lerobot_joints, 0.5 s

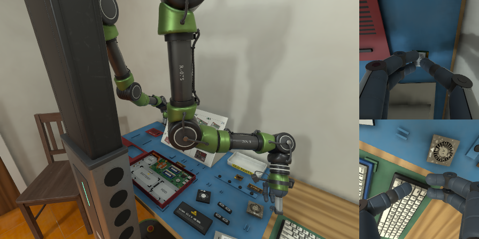R joints 43 -5 89 -38 -96 -74, 269 -490 106, 0 0 -100, 86 51 0, 19, tips 0 -19 130, 12 17 131, -12 17 130. L joints 18 13 57 28 -36 137, 560 346 43, 0 1 -100, 99 -13 0, 3, tips 0 10 144, 12 -9 144, -12 -12 147. Torso joints 838. Base. Camera -275 -534 652, 67 61 -41, 67 -74 0
{"right_j1.pos": 43.2, "right_j2.pos": -5.1, "right_j3.pos": 89.4, "right_j4.pos": -38.3, "right_j5.pos": -96.0, "right_j6.pos": -73.9, "right_grip.pos": 15, "right_thumb_x.pos": 0.0, "right_thumb_y.pos": -18.7, "right_thumb_z.pos": 129.7, "right_index_x.pos": 11.5, "right_index_y.pos": 17.3, "right_index_z.pos": 130.7, "right_middle_x.pos": -11.5, "right_middle_y.pos": 17.5, "right_middle_z.pos": 130.3, "left_j1.pos": 18.0, "left_j2.pos": 12.9, "left_j3.pos": 56.9, "left_j4.pos": 27.6, "left_j5.pos": -35.7, "left_j6.pos": 136.6, "left_grip.pos": 2, "left_thumb_x.pos": 0.0, "left_thumb_y.pos": 9.9, "left_thumb_z.pos": 143.9, "left_index_x.pos": 11.5, "left_index_y.pos": -8.7, "left_index_z.pos": 144.4, "left_middle_x.pos": -11.5, "left_middle_y.pos": -11.7, "left_middle_z.pos": 146.6, "t1.pos": 837.9, "forward.pos": 0.0, "left.pos": 0.0, "turn_left.pos": 0.0}

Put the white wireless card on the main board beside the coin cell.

{"right_j1.pos": 43.2, "right_j2.pos": -5.0, "right_j3.pos": 89.3, "right_j4.pos": -38.3, "right_j5.pos": -96.0, "right_j6.pos": -73.9, "right_grip.pos": 15, "right_thumb_x.pos": 0.0, "right_thumb_y.pos": -18.5, "right_thumb_z.pos": 129.6, "right_index_x.pos": 11.5, "right_index_y.pos": 16.9, "right_index_z.pos": 130.6, "right_middle_x.pos": -11.5, "right_middle_y.pos": 17.6, "right_middle_z.pos": 130.2, "left_j1.pos": 23.5, "left_j2.pos": 12.9, "left_j3.pos": 61.7, "left_j4.pos": 41.2, "left_j5.pos": -61.5, "left_j6.pos": 99.0, "left_grip.pos": 0, "left_thumb_x.pos": 0.0, "left_thumb_y.pos": 6.0, "left_thumb_z.pos": 142.4, "left_index_x.pos": 11.5, "left_index_y.pos": -8.5, "left_index_z.pos": 144.1, "left_middle_x.pos": -11.5, "left_middle_y.pos": -6.4, "left_middle_z.pos": 144.6, "t1.pos": 838.0, "forward.pos": 0.0, "left.pos": 0.0, "turn_left.pos": 0.0}
